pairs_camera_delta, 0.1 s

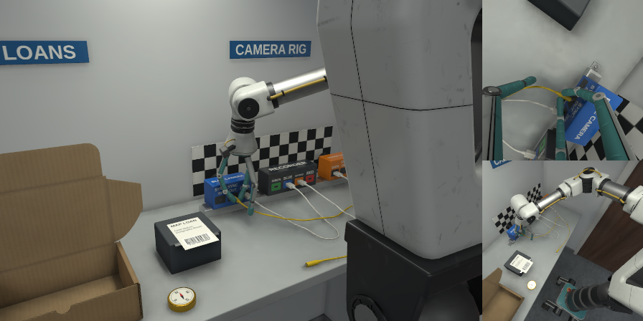R -11 104 982, -7 90 44, -50 -41 76, 45, tips 0 -69 199, 8 -1 199, -9 -1 198. Base. Camera 481, 1 -94 -33

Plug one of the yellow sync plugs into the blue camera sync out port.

position x=-2 y=-3 z=+4 rotation rx=+0.4 ry=-0.1 rz=+0.3 grip=+12 thumb thumb_x=+0 thumb_y=+0 thumb_z=+0 index index_x=-25 index_y=+2 index_z=-9 middle middle_x=+26 middle_y=+2 middle_z=-9 | base forward=+0 left=+0 turn_left=+0.0
